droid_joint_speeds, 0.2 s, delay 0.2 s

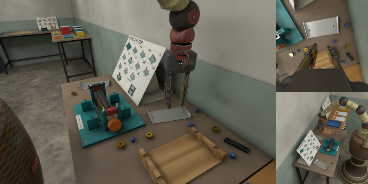R joints -1 32 29 77 0 43 -72, 679 18 126, 0 0 -100, 96 -29 0, 36. Torso joints 269. Base. Camera 388 -384 433, 30 82 -49, 93 -36 -3

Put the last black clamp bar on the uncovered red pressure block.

[0.23, 0.42, -0.18, -0.46, -0.01, 0.21, -0.91, 0.73, 0.000, 0.000, 0.000, 0.00]
